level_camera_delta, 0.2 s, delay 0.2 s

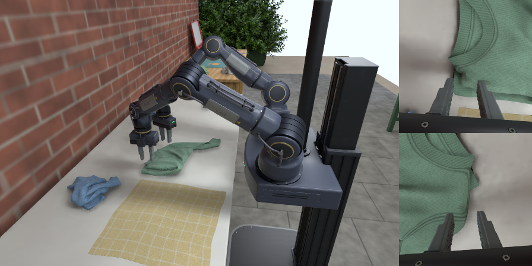R -181 606 1125, 0 100 0, -82 0 58, 32. L -242 596 944, 0 100 0, 98 0 -17, 32. Base. Camera 1457, -1 46 89, 100 3 0

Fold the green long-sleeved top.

R502510499500506500500 L501515497500500500496 B500500500
